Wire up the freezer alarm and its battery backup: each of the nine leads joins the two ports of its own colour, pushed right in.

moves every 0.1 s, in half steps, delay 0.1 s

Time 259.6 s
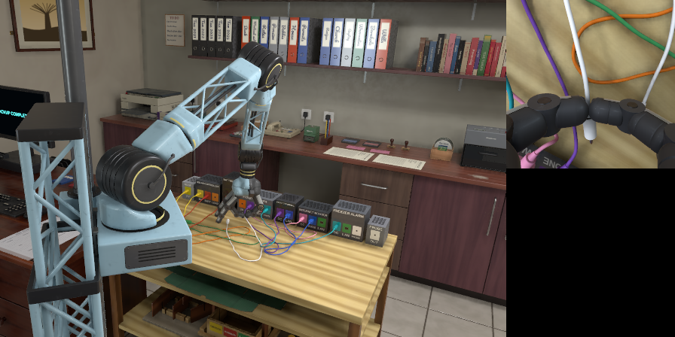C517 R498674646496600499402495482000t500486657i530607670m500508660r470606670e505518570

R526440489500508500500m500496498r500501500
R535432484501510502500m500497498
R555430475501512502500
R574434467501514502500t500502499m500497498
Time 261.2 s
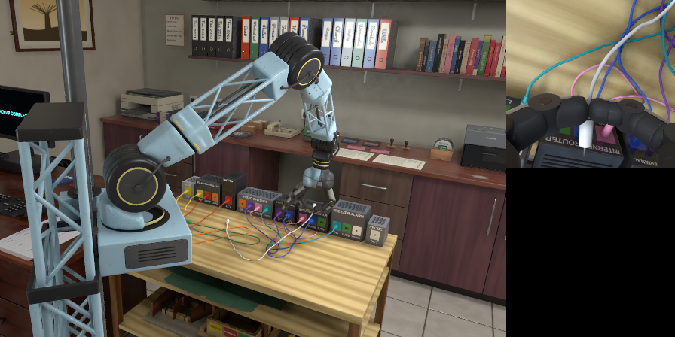C517 R567653615492600504402492520000t500487657i530607670m500507660r470607670e530512531

R601500454500514500500
R603500453501516502500
R605506453502516499500
R604512457502514499500
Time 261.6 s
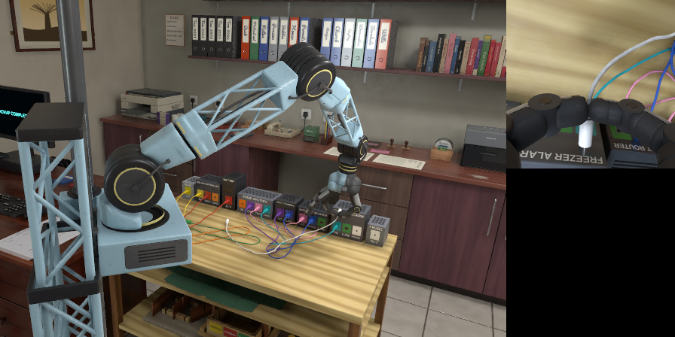C517 R586653606491600505405490529000t500487657i530607670m500507660r470607670e535517526

R598528465500514500500
R594540472502514499500i500499501
R578554483502510499500
R562558491502508499500
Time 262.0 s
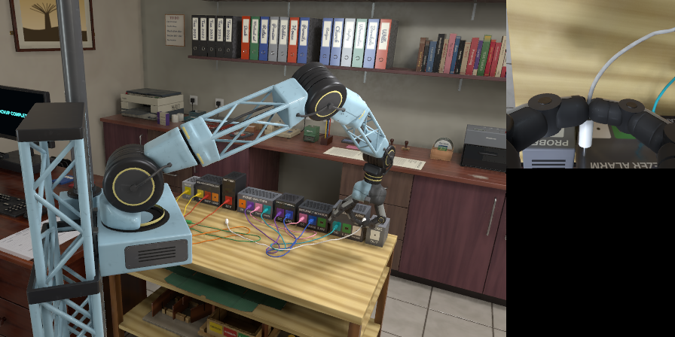C517 R606659599491599507408489538000t500487657i530607670m500507660r470607670e543529523

R544558500t500503499i500498501m500496498r500498501
R533552506t500502499i500499501m500497498r500499501
R522540504m500496498r500499501
R514528505m500497498
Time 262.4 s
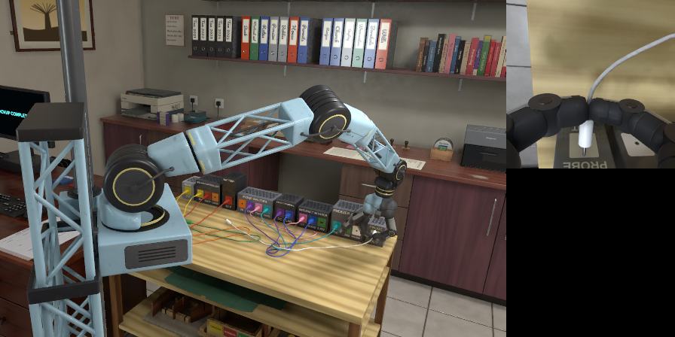C517 R616671599491599508409489540000t500487657i530606671m500508660r470606671e548545526

R507514502499500498500i500501499r500501500
Rr500501499
hold
hold
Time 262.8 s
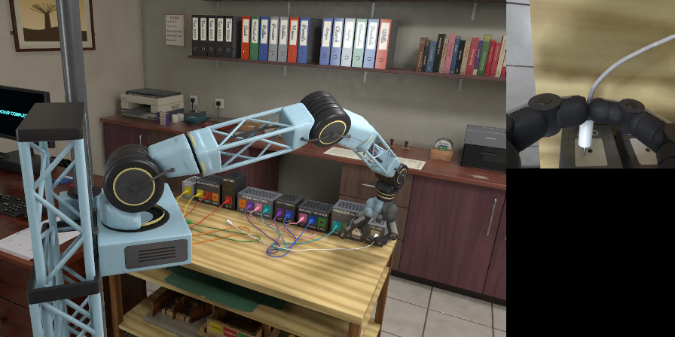C517 R616673600492599507409489540000t500487657i530606670m500508660r470606670e548547526

R497504503494500502500
R493506506489498505500
R490508509486498508500m500496498
R494506508485498506500m500497498
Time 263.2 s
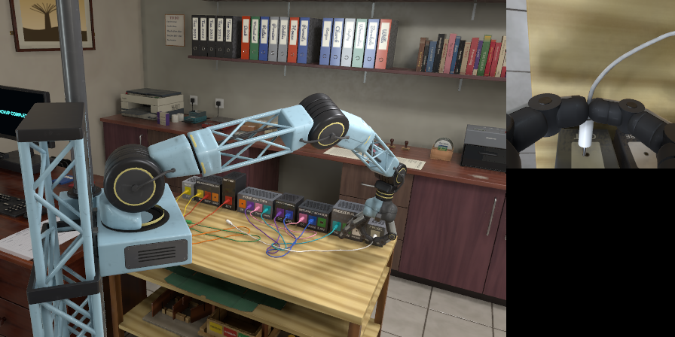C517 R615674600488599501409489540000t500487657i530607670m500508660r470607670e547551531

R498504509491500505500
R501506510
R505506509
R505506509
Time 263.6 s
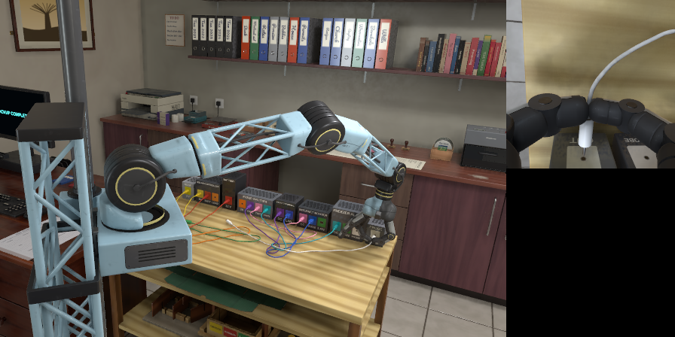C517 R615675602486599497409489541000t500487657i530607670m500508660r470607670e547556535

R502504508
hold
hold
hold
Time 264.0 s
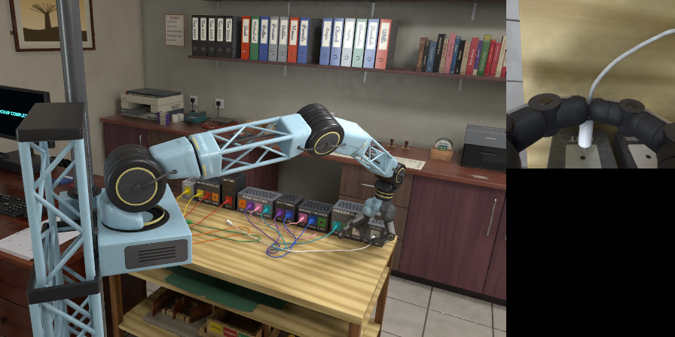C517 R616676603486599497409489541000t500487657i530607670m500508660r470607670e547557536

hold
R502500501
R503500503
R504502505
R504502507500498500500
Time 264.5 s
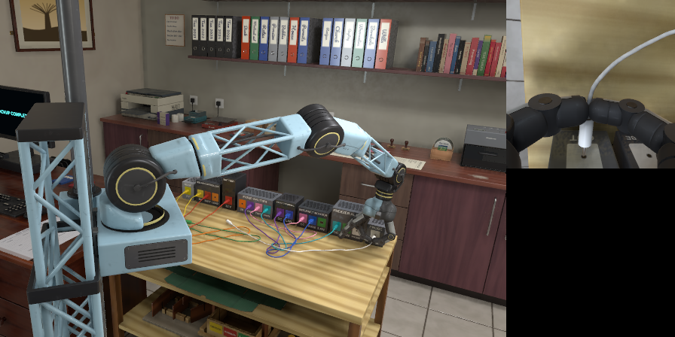C517 R616676604486599497409489541000t500487657i530607670m500508660r470607670e547558537

R504502507504494499500
R505502509507492496500
hold
Rm500496498
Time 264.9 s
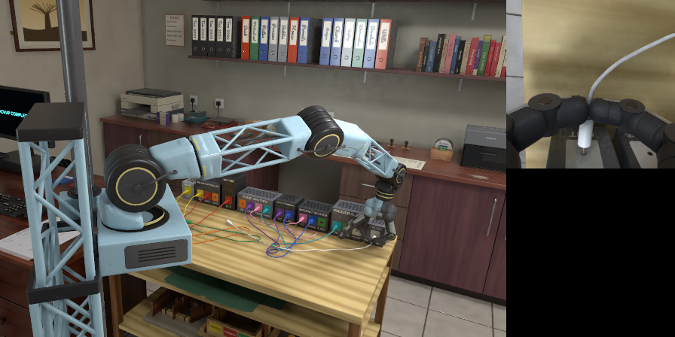C517 R617677605488599499408489537000t500487657i530607670m500508660r470607670e547558536

R501498504502500499500t500503499i500497502m500495498r500497502
Ri500494503m500494497r500494503
Rt500504498i500492504m500493496r500493504
Ri500493504r500493504
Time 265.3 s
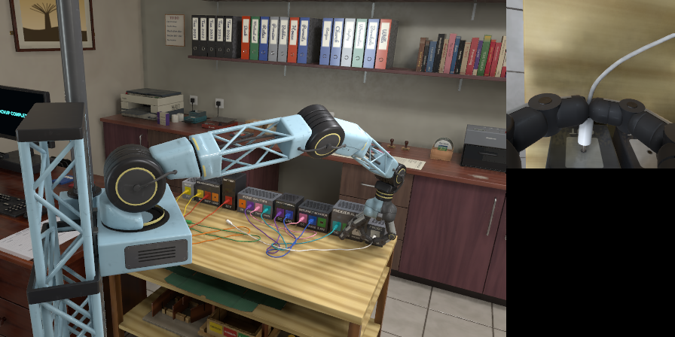C517 R617677605488599500408489537000t500487658i530603672m500508660r470603672e547558536

R501498504t500509495i500499501m500486491r500499501
R504494507502498499500t500514491m500477484
R505492509504496499500t500517489i500499500m500474481r500499500
R505490511506496498500i500497501r500497501
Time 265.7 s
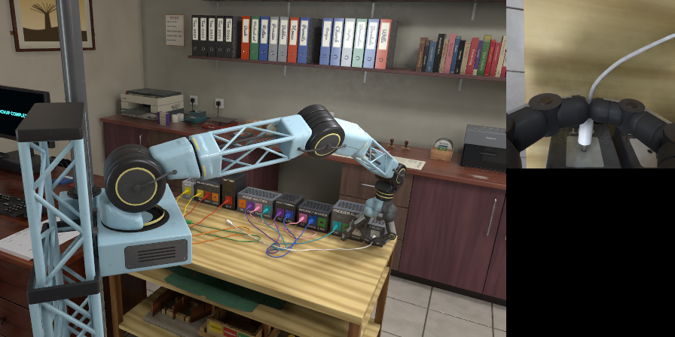C517 R617676605488599501407489536000t500487658i530600674m500508660r470600674e547558535

R504488514t500517488i500496502m500473480r500496502
R504490515t500518488
R505492517i500498501r500498501
R505492517
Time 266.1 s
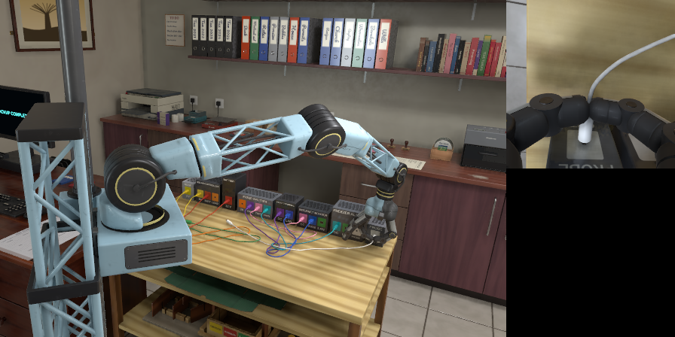C517 R618675606488599502407488534000t500488659i530596676m500508661r470596676e547558535

R506492521
R506494523t500518487i500499500m500472478r500499500
R507494525503498497500
R506496523
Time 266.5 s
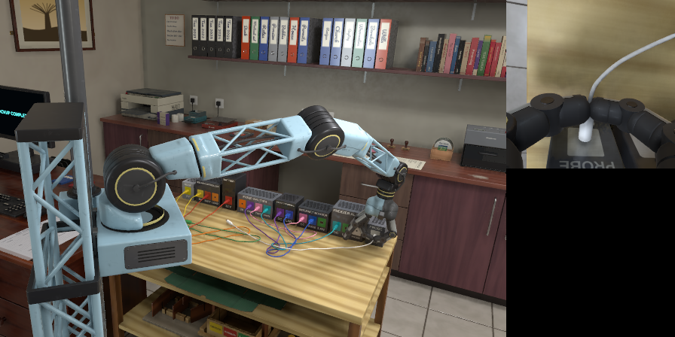C517 R618675607488599502407488535000t500488659i530595676m500508661r470595676e547559536

R507498525
hold
hold
R504498515i500501500m500472479r500501500
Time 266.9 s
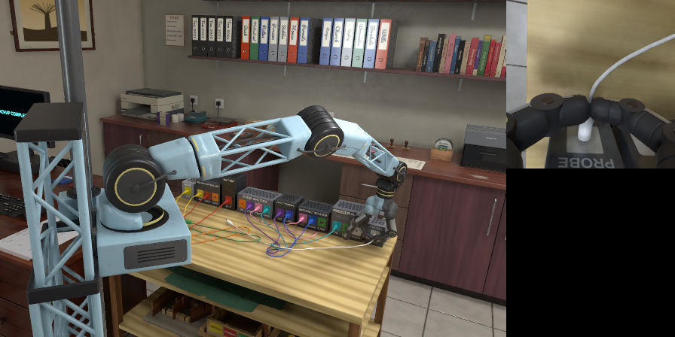C517 R618675607489599502407489534000t500488659i530594676m500508661r470594676e547559536

R500498508502500499500t500511491i500510496m500481486r500509496
R499498502t500500497i500517491m500498495r500520489
R498498501t500493500i500518489m500509499r500526483
R498496499t500492500i500516489m500511500r500519487
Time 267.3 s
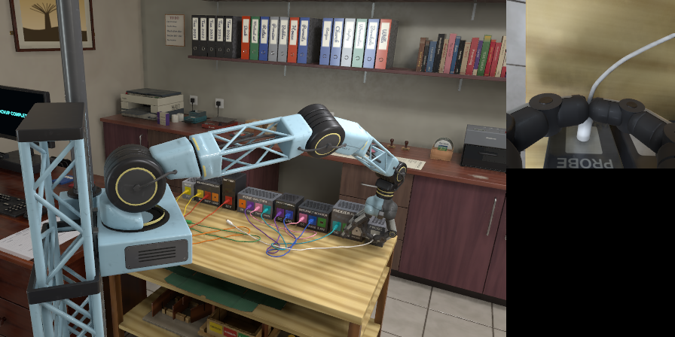C517 R618675607489599503407489534000t500486658i530609669m500509659r470612667e547557535

R498494499t500492500i500515489m500511501r500512491
R501496496t500496500i500511492m500504501r500506495
Rt500499499
Rt500501500i500502498m500499500
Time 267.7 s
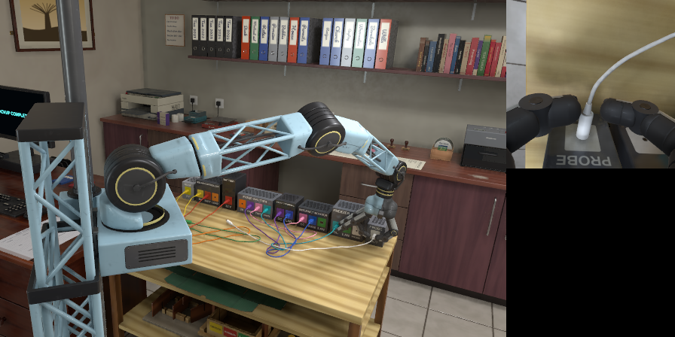C517 R618674607489599503407489534016t500479658i530624658m500519660r470624658e547556535

hold
R498500501i500502498
R499500502i500503497
R499500502m500499500
R498502501
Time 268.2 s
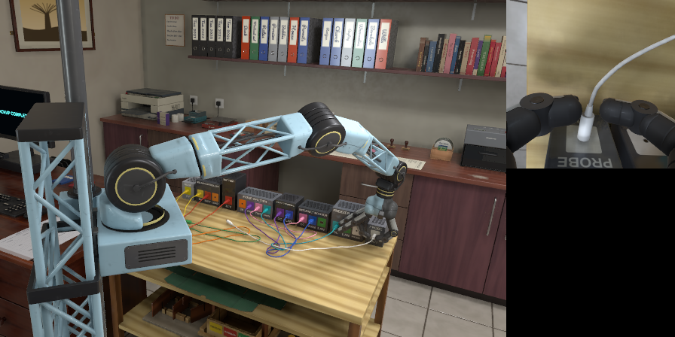C517 R618674606489599503407489534015t500480658i530622659m500518660r470625657e547556535

R498502499t500502500i500502498m500498500
Rt500505500m500495500
Rm500495500
Rt500504500m500495500
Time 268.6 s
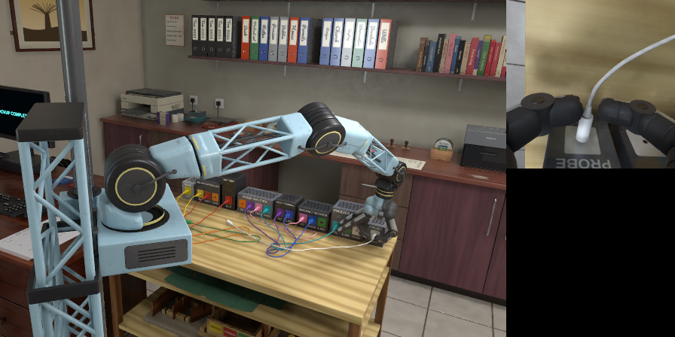C517 R618675606489599503407489534009t500483658i530622660m500515660r470625657e547556535

Rt500504500m500495500
Rt500504500m500495500
Rt500504500m500495500
Rt500502497i500502498m500495496r500498502
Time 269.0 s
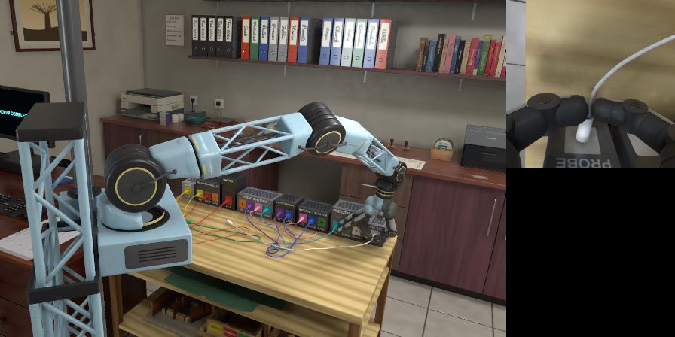C517 R618675606489599503407489534000t500487659i530621660m500509660r470625657e547556535

Rt500510493i500499501m500485490r500493506
R501498502t500515490i500495504m500477484r500493506
R503498503t500516490i500493506m500477484r500492506
R504498507t500517489i500492506m500475483r500492506
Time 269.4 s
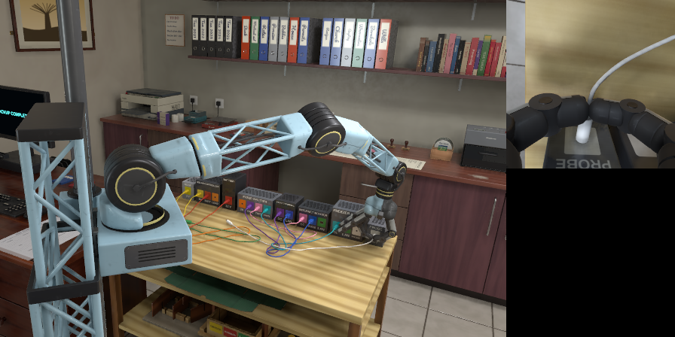C517 R618675606489599503407489534000t500487658i530618663m500508660r470619662e547556535

R506498513t500518488i500492506m500474481r500492506
R507496517i500493505m500473481r500492505
R507496517m500473480r500492505
R508496521i500498501m500472480r500492505
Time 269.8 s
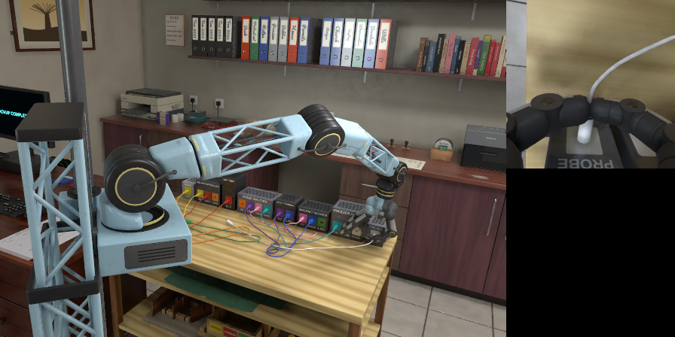C517 R618675607489599502407489534000t500488659i530609670m500508661r470609669e547558536

R511496524r500492505
R510496530i500499500r500492505
R511496534t500517487i500496502r500494503
Ri500495503m500471479
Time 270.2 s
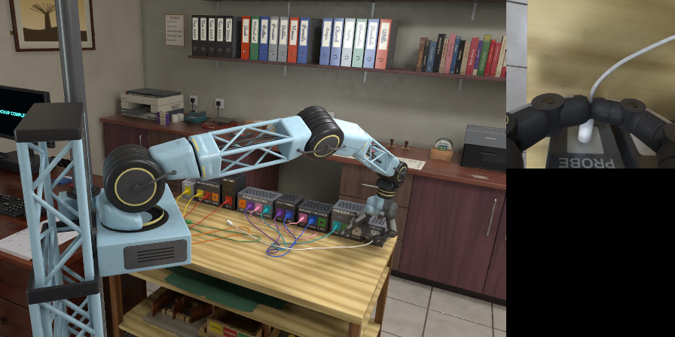C517 R618675607488599502407488534000t500489659i530607671m500509661r470600675e547559537

Rt500518487i500494503
Rr500498501
hold
Ri500498501m500471479r500499500
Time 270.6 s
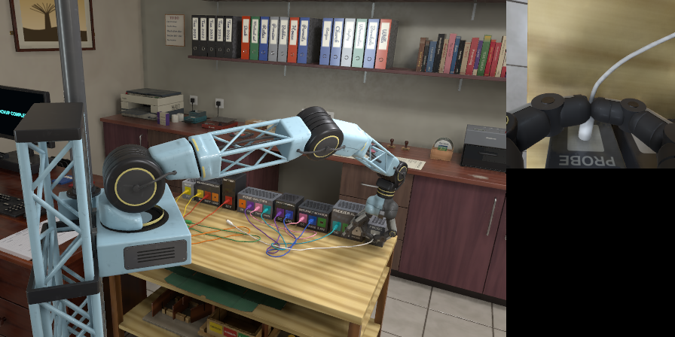C517 R619675607489599502407489534000t500488659i530600674m500509661r470596676e547559537

R506498521t500512490i500505497m500479485r500504498
R503498510t500501496i500516490m500495494r500511494
R499498504t500493498i500521486m500507498r500521487
R498498501t500492499m500509499r500519488
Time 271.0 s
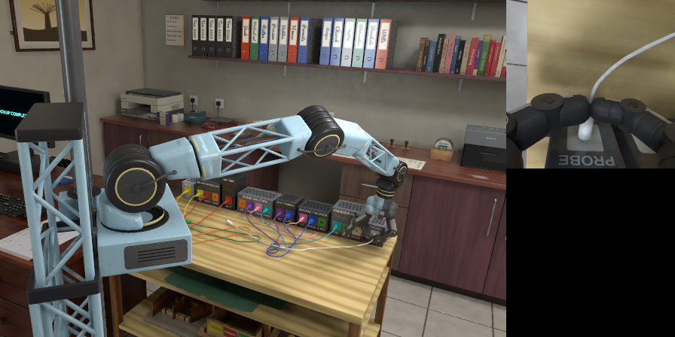C517 R619675607489599503407489534000t500487658i530609669m500509660r470602673e547557536

R498496499t500492500i500512491m500510501r500515490
R501494496t500493500m500505501r500513489
Rt500496500r500507494
R501498496t500500501
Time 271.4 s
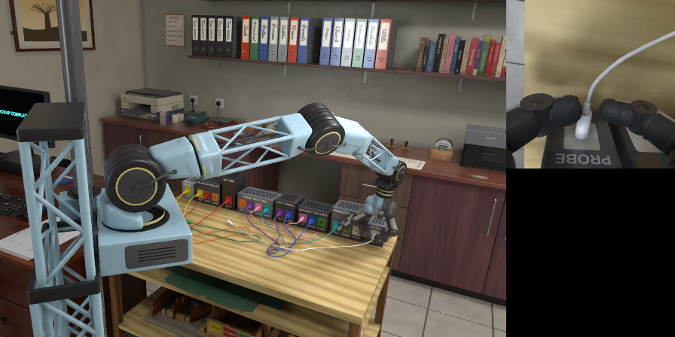C517 R618674607489599503407489534016t500479658i530624658m500518660r470623659e547556535

Rt500502500
Rt500502500
R499500502
hold
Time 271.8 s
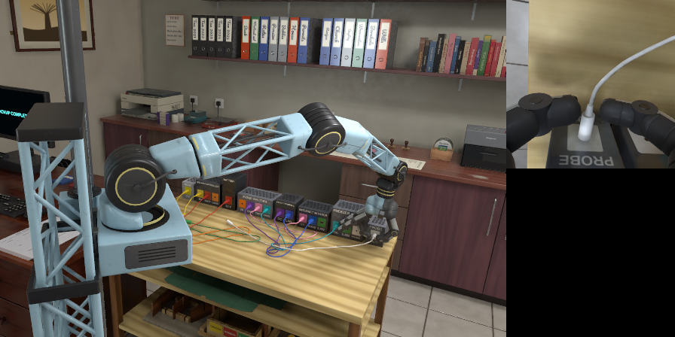C517 R618674606489599503407489534015t500480658i530624657m500518660r470625657e547556535

R498494501
R499486496
R498474492t500497500m500502500
R494466491
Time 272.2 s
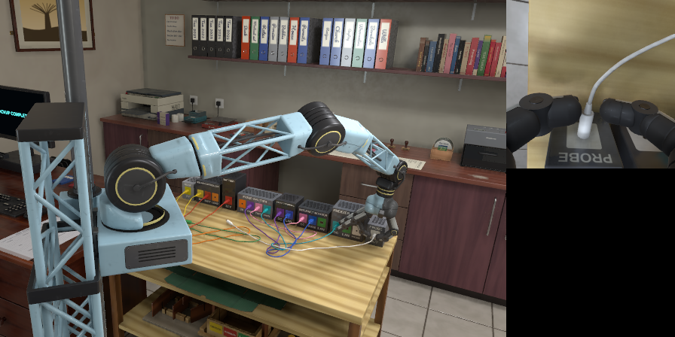C517 R618672606489599503407489534015t500480658i530624657m500518660r470625657e547554534

R482456495500496500500
R463448500500494500500
R441452510500490500500
R418464520500484500500
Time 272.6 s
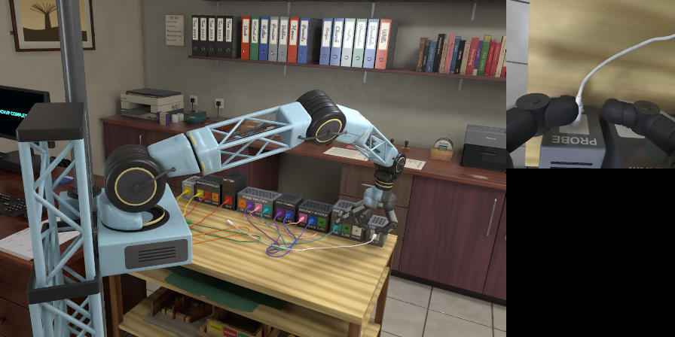C517 R613663606490599503406489531020t500477658i530624657m500520660r470625657e545541531

R405480530500480500500
R397490534500480500500
R397496534499480502500
R398498536499480502500
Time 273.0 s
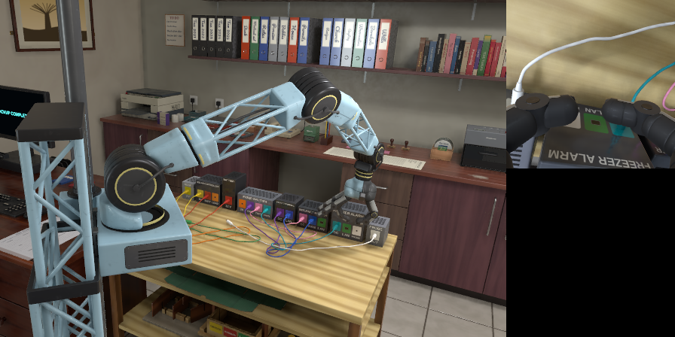C517 R593659612490600502402490518020t500477658i530624657m500520660r470625657e539529533

R398500538500480500500
R397500539500480500500
R396498537500480500500
R398500536501480502500
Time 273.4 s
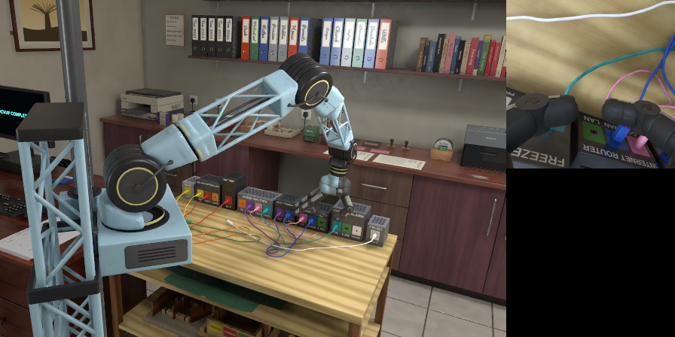C517 R572659620490600500401490504020t500477658i530624657m500520660r470625657e533522538

R398500536501480502500
R398500536500480500500
R398498538500480500500
R396500537500480500500
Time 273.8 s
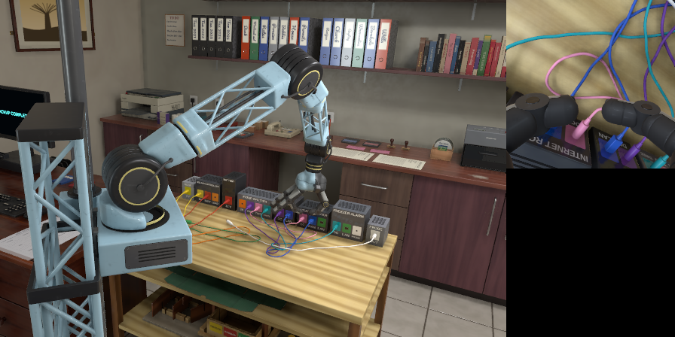C517 R553659626491600499401491491020t500477658i530624657m500520660r470625657e528518542

R398500536501480502500
R398498536500480500500
R398498538500480500500
R397500539500480500500
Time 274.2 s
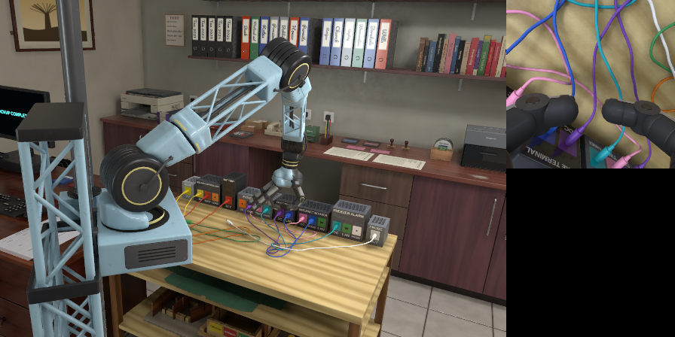C517 R530659635491600498404491475020t500477658i530624657m500520660r470625657e520514551

R398500536500480500500
R398500536500480500500
R398502536500480500500
R398508536501480502500
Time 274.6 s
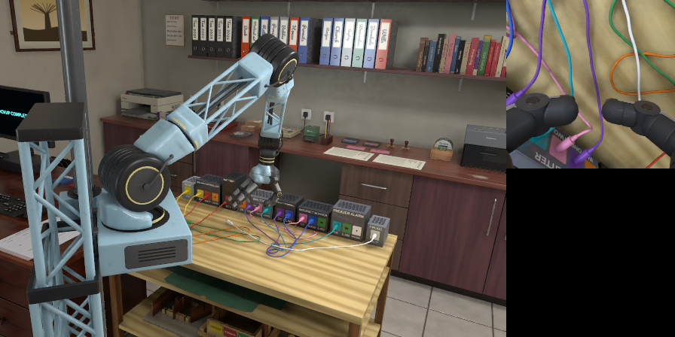C517 R508659643492600496408491461020t500477658i530624657m500520660r470625657e512513560

R405514532501482502500
R417522529500484500500
R432530525500486500500
R447536519500488500500
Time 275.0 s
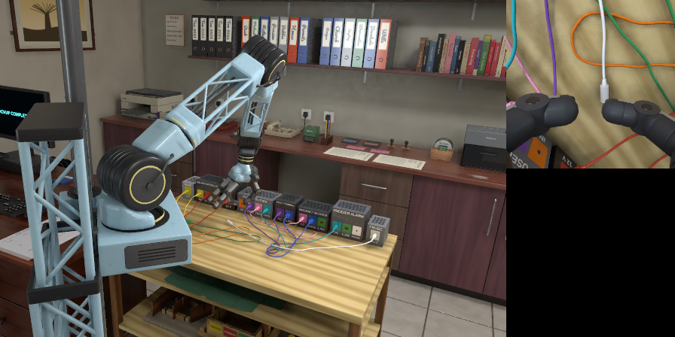C517 R490663649493600495414491450020t500477658i530624657m500520660r470625657e505516569

R464534512502490499500
R475530507502492499500
R485522504
hold
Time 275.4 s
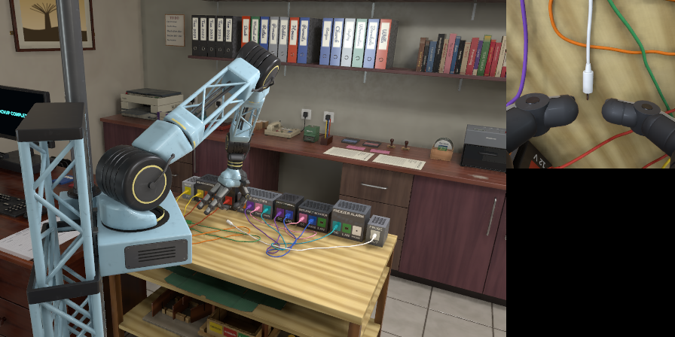C517 R482670651493600495417492444020t500477658i530624657m500520660r470625657e503520574

hold
hold
hold
R506514492t500503500m500499500
